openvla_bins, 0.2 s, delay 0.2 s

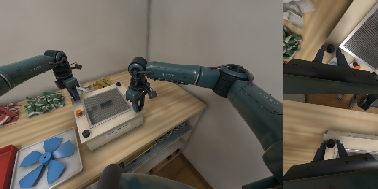R -14 60 544, -1 76 65, -61 51 -61, 36. L -355 9 599, -1 76 65, 82 38 -43, 36. Base. Camera 532, 0 -76 -65

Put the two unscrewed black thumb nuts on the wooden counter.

128 128 128 128 163 158 0 129 128 128 128 163 158 1 128 128 128
